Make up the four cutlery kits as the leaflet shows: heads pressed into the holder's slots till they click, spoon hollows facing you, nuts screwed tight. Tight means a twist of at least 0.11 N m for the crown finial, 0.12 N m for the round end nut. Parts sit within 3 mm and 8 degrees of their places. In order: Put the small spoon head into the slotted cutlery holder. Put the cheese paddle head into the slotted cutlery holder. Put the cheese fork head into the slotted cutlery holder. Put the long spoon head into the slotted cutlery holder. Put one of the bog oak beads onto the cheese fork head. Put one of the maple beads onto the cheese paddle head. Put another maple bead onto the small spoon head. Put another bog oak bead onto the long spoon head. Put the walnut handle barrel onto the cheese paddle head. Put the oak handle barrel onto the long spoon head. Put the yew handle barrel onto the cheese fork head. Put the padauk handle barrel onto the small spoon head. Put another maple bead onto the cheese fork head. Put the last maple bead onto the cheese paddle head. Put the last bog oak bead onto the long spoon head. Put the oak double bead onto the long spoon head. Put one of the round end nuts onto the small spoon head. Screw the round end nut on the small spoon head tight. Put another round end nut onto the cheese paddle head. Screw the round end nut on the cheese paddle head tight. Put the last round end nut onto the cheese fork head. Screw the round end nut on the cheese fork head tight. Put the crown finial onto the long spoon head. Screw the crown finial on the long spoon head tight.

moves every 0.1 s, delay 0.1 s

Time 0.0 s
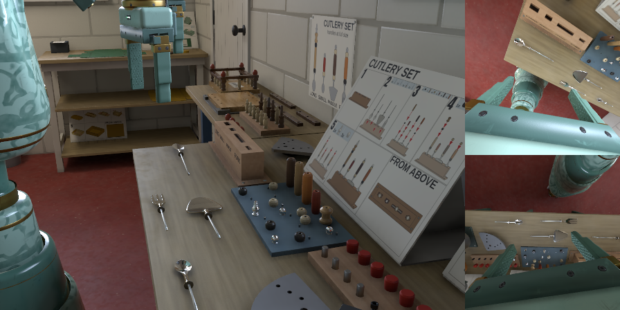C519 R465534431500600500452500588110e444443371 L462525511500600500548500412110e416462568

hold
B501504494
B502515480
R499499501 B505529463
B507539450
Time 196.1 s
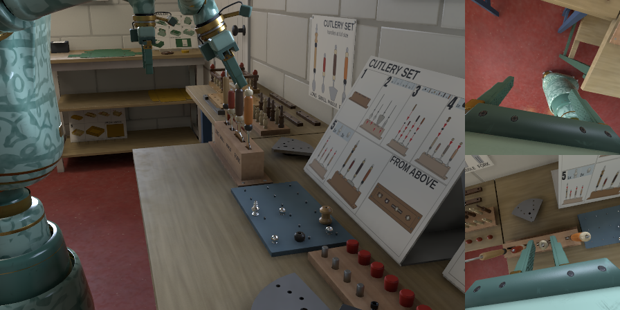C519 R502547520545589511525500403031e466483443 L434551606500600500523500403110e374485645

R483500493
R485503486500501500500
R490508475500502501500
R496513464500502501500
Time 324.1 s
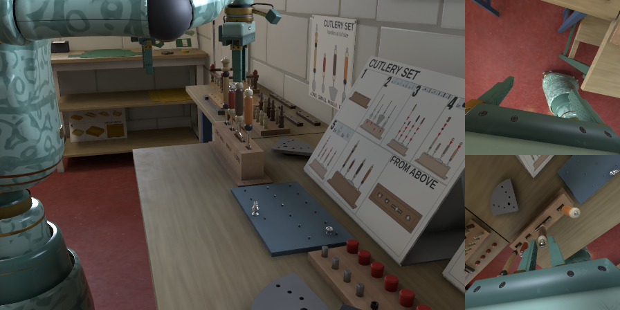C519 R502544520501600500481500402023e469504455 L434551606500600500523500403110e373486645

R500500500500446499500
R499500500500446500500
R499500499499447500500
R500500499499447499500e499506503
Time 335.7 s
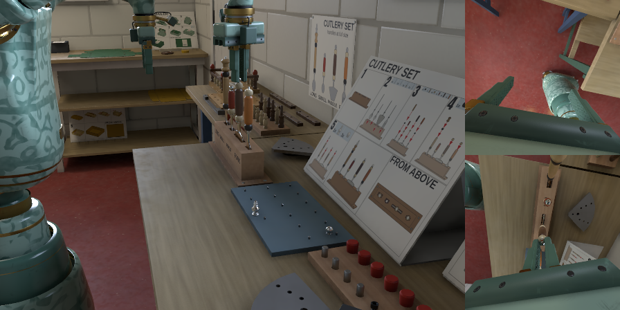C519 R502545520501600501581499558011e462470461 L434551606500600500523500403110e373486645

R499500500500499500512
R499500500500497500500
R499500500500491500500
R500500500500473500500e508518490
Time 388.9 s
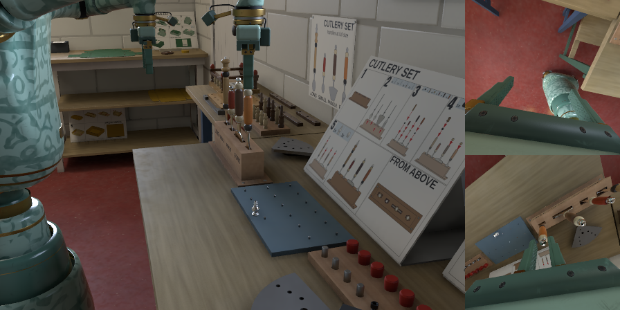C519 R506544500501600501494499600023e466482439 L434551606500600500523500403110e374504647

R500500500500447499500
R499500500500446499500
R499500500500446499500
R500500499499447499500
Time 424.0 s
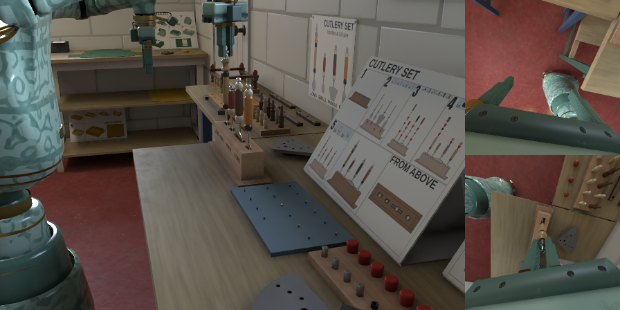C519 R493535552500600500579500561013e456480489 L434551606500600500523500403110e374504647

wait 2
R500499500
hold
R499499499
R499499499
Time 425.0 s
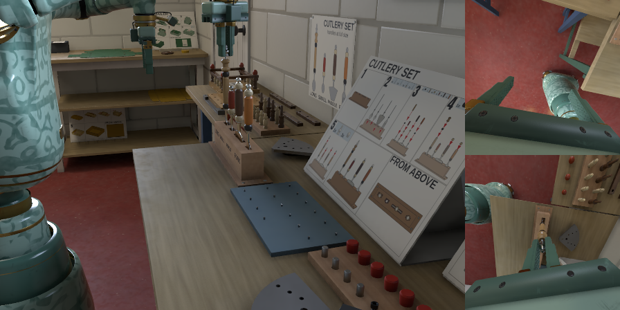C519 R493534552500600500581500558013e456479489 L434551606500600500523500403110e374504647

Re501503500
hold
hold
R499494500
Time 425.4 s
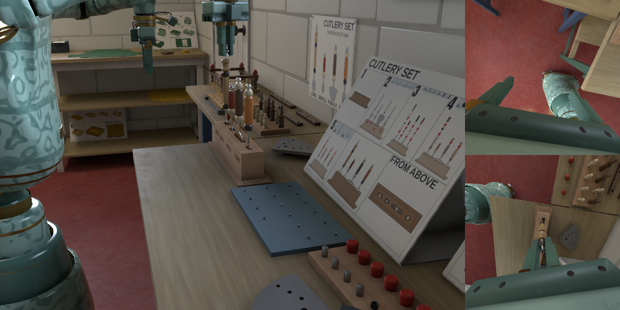C519 R493534552500600500581500558013e457481489 L434551606500600500523500403110e374504647

R499490499
R499492499
hold
hold
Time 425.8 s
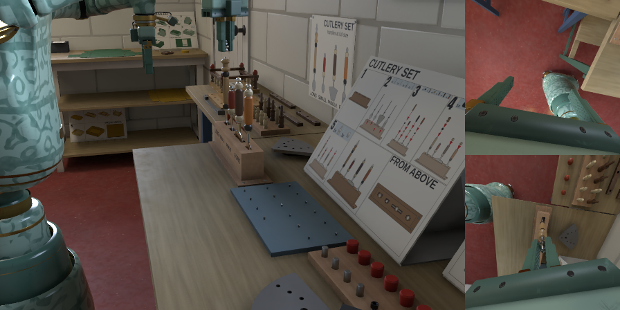C519 R493531552500600500581500558013e456479489 L434551606500600500523500403110e374504647

hold
R499500500500478499500e504509498
R499499500500456499500
R500500499500449500500
R500500500500450500500
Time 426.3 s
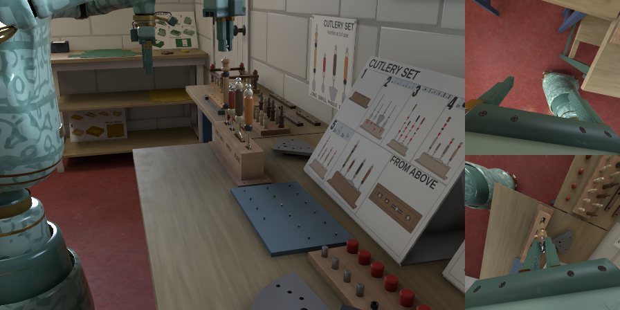C519 R493531552501600500557499582013e458482489 L434551606500600500523500403110e374504647

R500500500500449500500
R500499500500449499500
R499500500500449499500
R499500499500449500500
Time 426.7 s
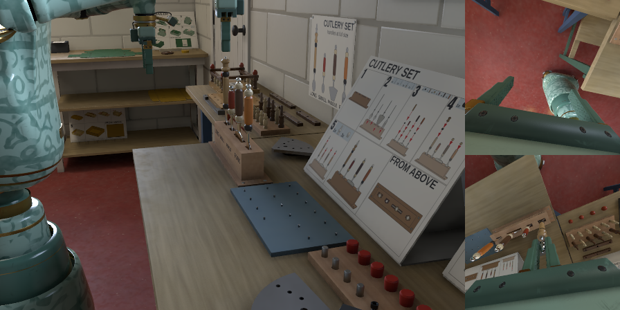C519 R493531552500600500483500599013e459486489 L434551606500600500523500403110e374504647

R500500499499449500500
R500500500500449499500
R499499500500449499500
R499499499500450500500
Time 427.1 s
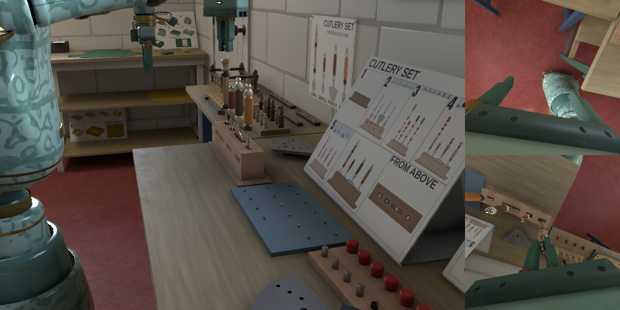C519 R493531552500600500418500557013e459490489 L434551606500600500523500403110e374504647

R499500500500450500500e500504501
R500500500500449500500
R500499500500449499500
R499500500500449499500
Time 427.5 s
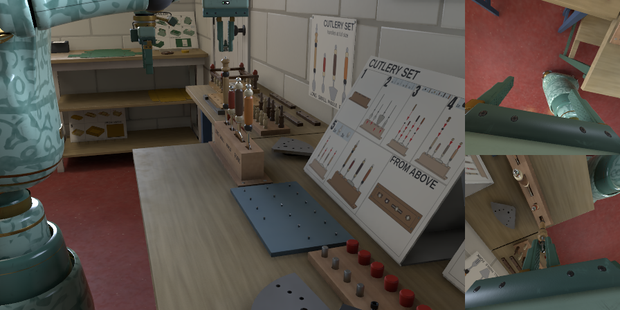C519 R493531552500600500401500483013e459493490 L434551606500600500523500403110e374504647

R499500499499449499500
R500499499499449499500
R500499500500449500500
R500500500500449500500
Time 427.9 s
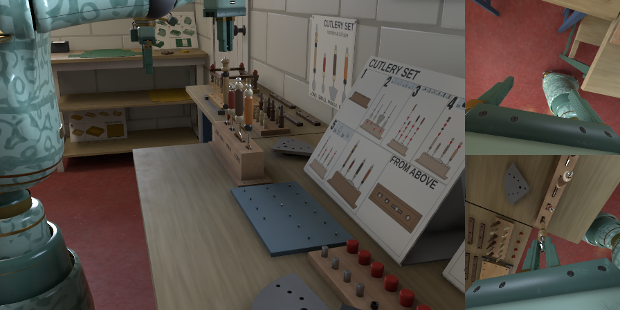C519 R493531552501600500442500418013e459496491 L434551606500600500523500403110e374504647

R500500500500449500500e499502500
R499500499500452500500
R499499499500471499500e502499497
hold
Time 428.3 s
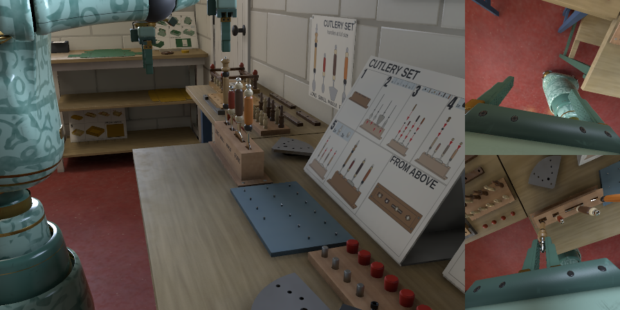C519 R493531552500600500515500401013e458498492 L434551606500600500523500403110e374504647

R500499500500499500500
hold
hold
R498499499501500496500
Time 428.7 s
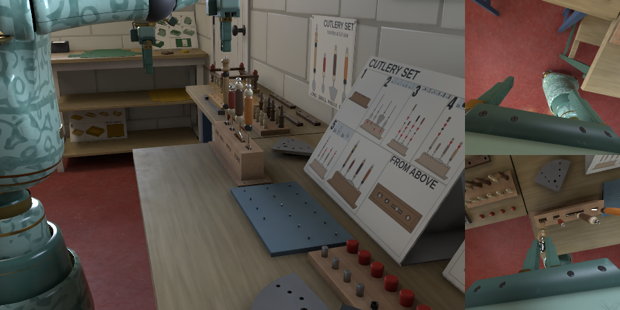C519 R493531552501600500524500403013e459497491 L434551606500600500523500403110e374504647

R497500498502500492500
R495500498503500488500
R494500499503500485500
R493500498503500484500
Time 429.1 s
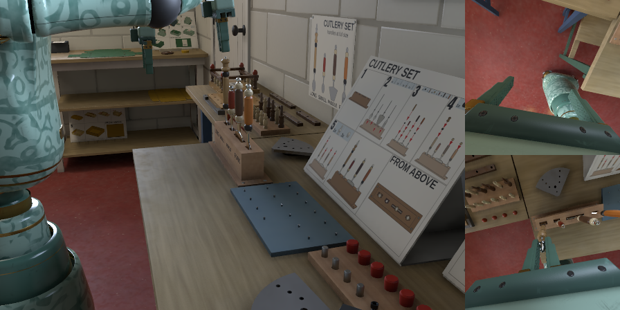C519 R492531552513599503524500403013e462501485 L434551606500600500523500403110e374504647

R493499498503500485500
R494499499503500488500
R495499500502500490500
R497500499501500493500
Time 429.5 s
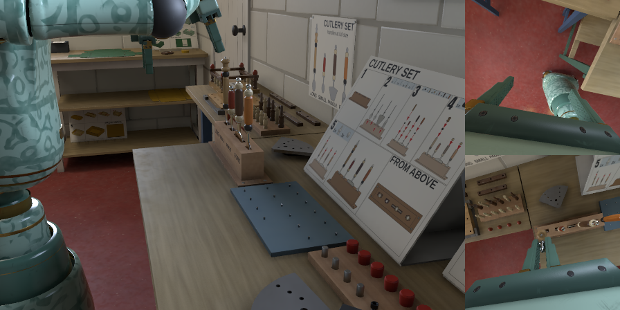C519 R489531551534594509524500403013e465505478 L434551606500600500523500403110e374504647

R498499499501500496500
R499499500501500498500
R499500500
hold
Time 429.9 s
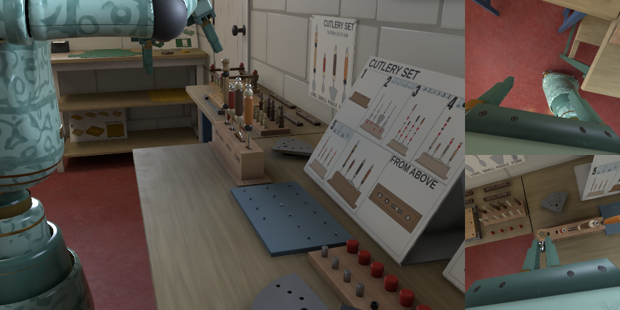C519 R489531551542590510524500403013e465506477 L434551606500600500523500403110e374504647

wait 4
R500499500
R502500500
R504501500
R504501501
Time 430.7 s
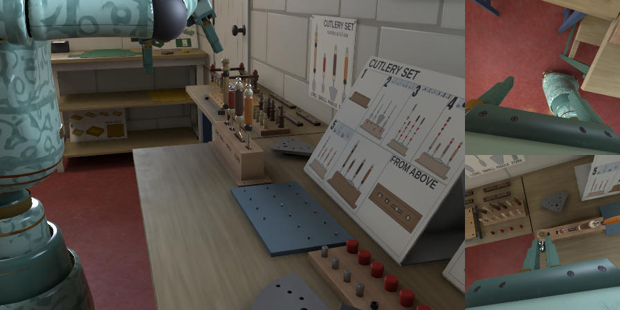C519 R489531551541590510524500403013e465506477 L434551606500600500523500403110e374504647

R504500501
R503500500
R503501500
R504501501
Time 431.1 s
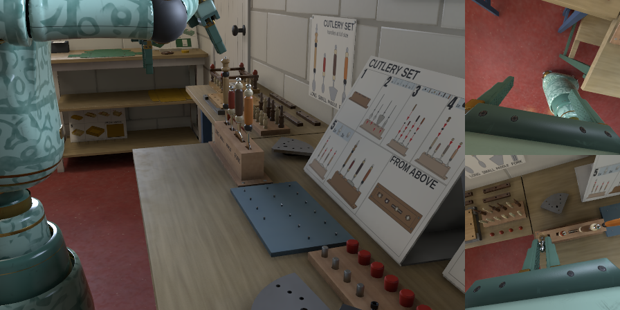C519 R491532552541590510524500403013e465506477 L434551606500600500523500403110e374504647

R504501501
R503501500
R502502500
R501502500
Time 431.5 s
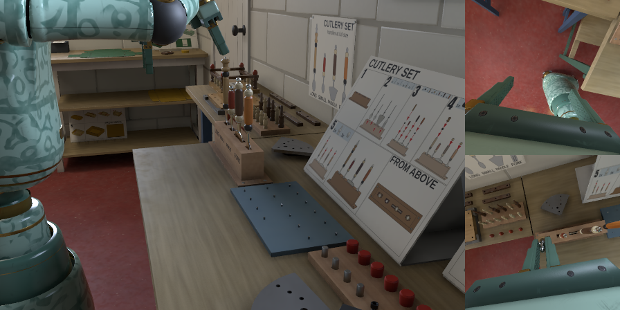C519 R493532552541590510524500403013e465507478 L434551606500600500523500403110e374504647

hold
R499501500
R499502499
R499502499
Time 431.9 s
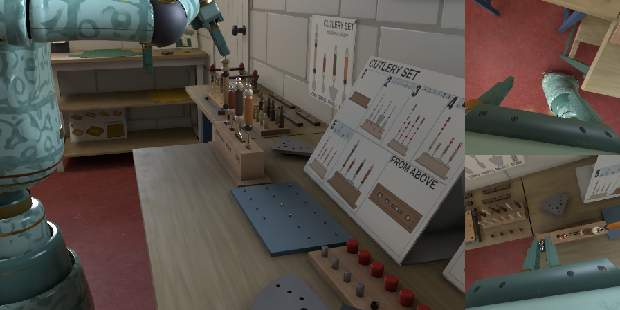C519 R493533552541590510524500403013e465508478 L434551606500600500523500403110e374504647

R500501500
R500501500
R499501500
R499502499
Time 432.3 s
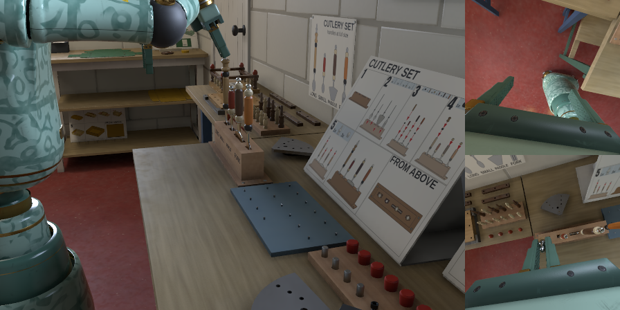C519 R493534552541590510524500403013e465509478 L434551606500600500523500403110e374504647

hold
R500499500
R500499500
hold
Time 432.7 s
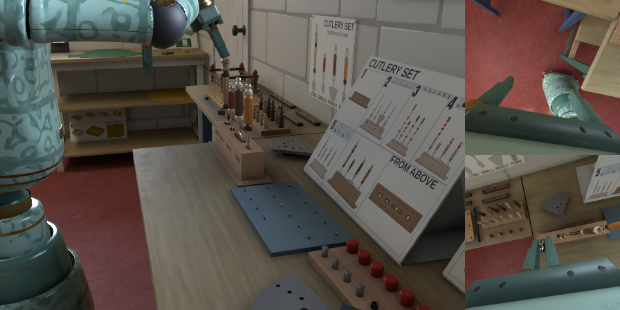C519 R493534552542590510524500403013e465509478 L434551606500600500523500403110e374504647

hold
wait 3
R501499500
hold
R501499500
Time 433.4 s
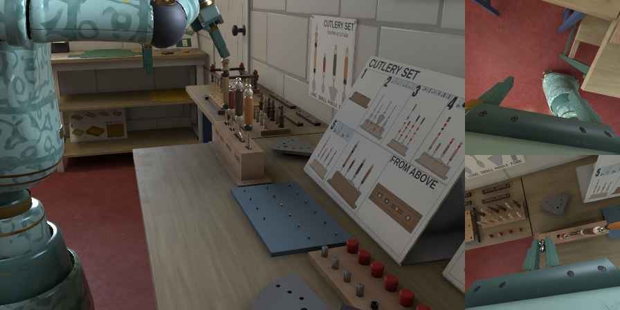C519 R493534552541590510524500403013e465509478 L434551606500600500523500403110e374504647

R501500500500500501500
R500501500499500504500
R500501499498500510500
R500500499497500515500
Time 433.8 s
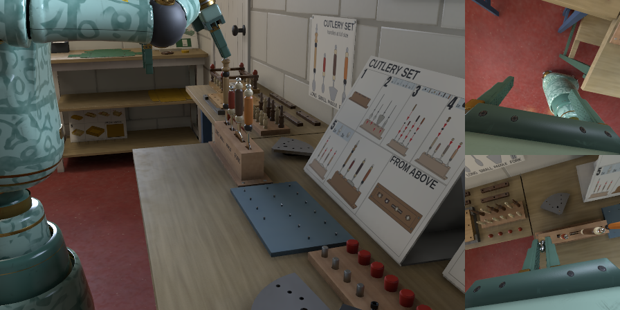C519 R494535553537593509524500403013e464507480 L434551606500600500523500403110e374504647

R499500500496500517500
R499500500496500517500
R500500500497500516500
R500499500497500514500
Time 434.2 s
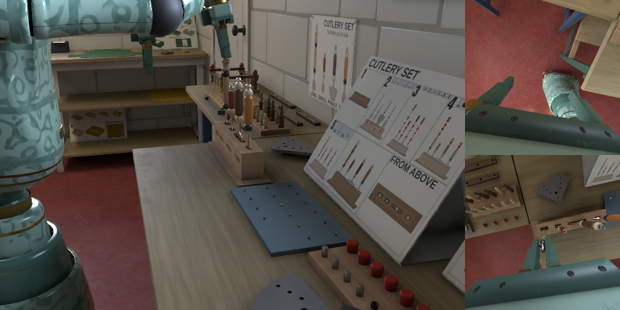C519 R494535552514599503524500403013e462503485 L434551606500600500523500403110e374504647

R499499500498500508500
hold
R499499500
hold
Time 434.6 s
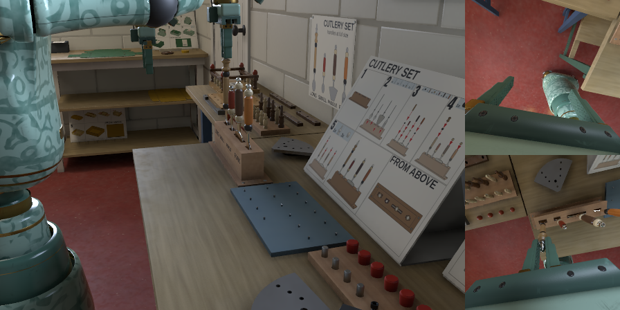C519 R494535552501600500524500403013e459500491 L434551606500600500523500403110e374504647

R499499500500504500500
R499499500501522500500
R499500499501541501500
R499501499501550501500
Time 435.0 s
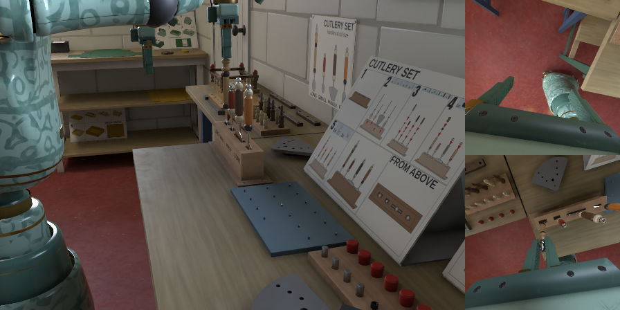C519 R493535552502600500509500400013e459499490 L434551606500600500523500403110e374504647

R500501499501551501500
R499502499501551501500
R499501499500551500500
R499501499500551500500
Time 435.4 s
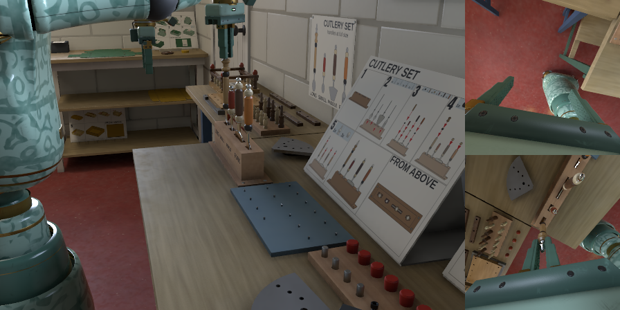C519 R493535552501600501437501422013e460496488 L434551606500600500523500403110e374504647

R499501499500551501500
R499501499500551501500
R499501500500551501500
R499501500501551501500
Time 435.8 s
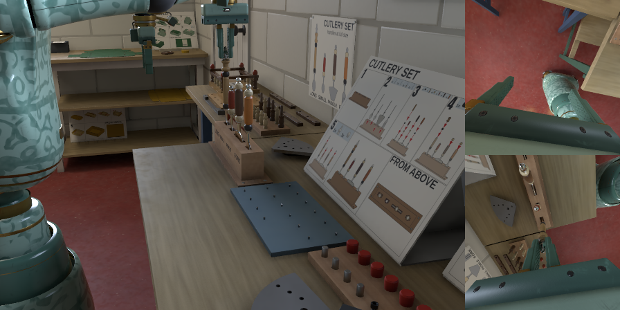C519 R493536552501600500400501490013e460493487 L434551606500600500523500403110e374504647

R498500500501551501500
R498500500500551501500
R499501500500551501500
R499501501500551500500
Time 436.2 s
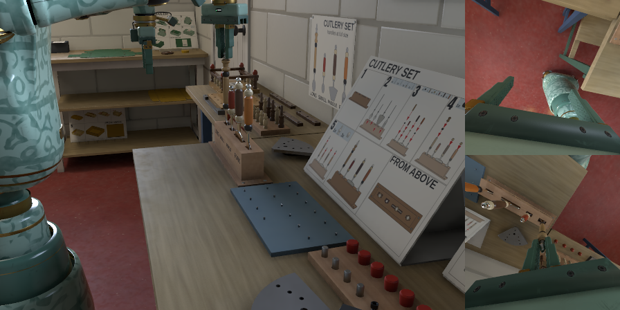C519 R493536552501600500429501571013e460488487 L434551606500600500523500403110e374504647

R499500501500551500500
R499500501501551501500
R499501501501551501500
R499501500501551500500
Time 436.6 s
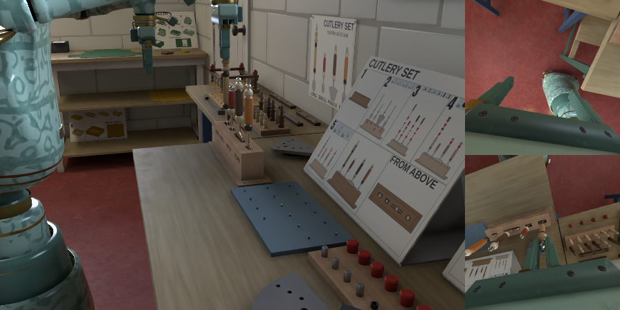C519 R493536552501600500490500600013e459486487 L434551606500600500523500403110e374504647

R500500500500551500500
R500500501500551501500
R500500501500548501500
R500500500500530500500
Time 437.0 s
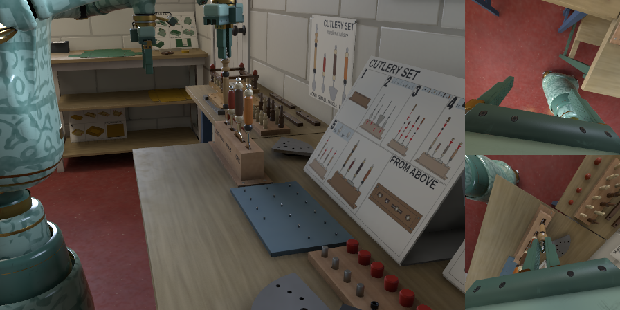C519 R493536553501600500563499577013e458482488 L434551606500600500523500403110e374504647

hold
R499500500500501500500
hold
R500499500
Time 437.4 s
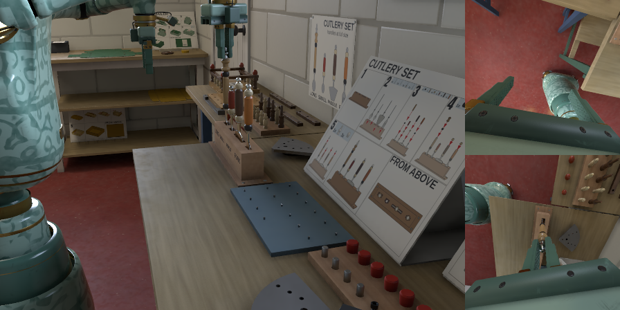C519 R493536553501600500582499558013e457481489 L434551606500600500523500403110e374504647

hold
R499498499
hold
hold
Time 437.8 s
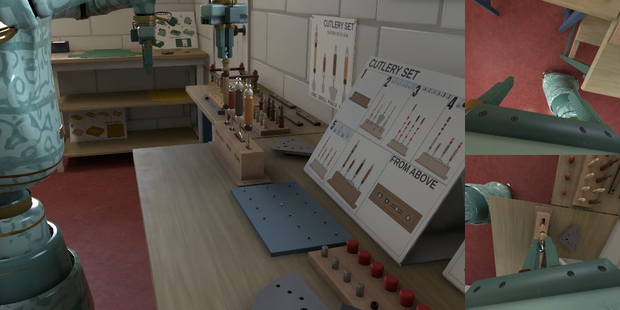C519 R493536553501600500581499558013e457481488 L434551606500600500523500403110e374504647

hold
R499498500500497500510
R499498500500491500500
R499498500500473500500
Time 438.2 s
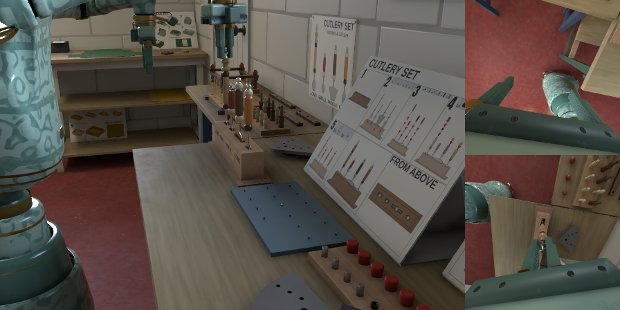C519 R493535553501600500578499563023e457482488 L434551606500600500523500403110e374504647

R500500499500455500500e505513499
R501500499500448500500
R500500499500447500500
R499500499500447499500
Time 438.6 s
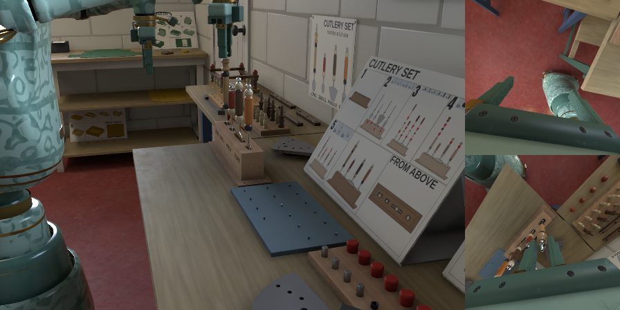C519 R493535553500600501524499597023e459486488 L434551606500600500523500403110e374504647

R499499500500447499500
R500499500499446500500
R500500500499446500500
R500500499500447499500
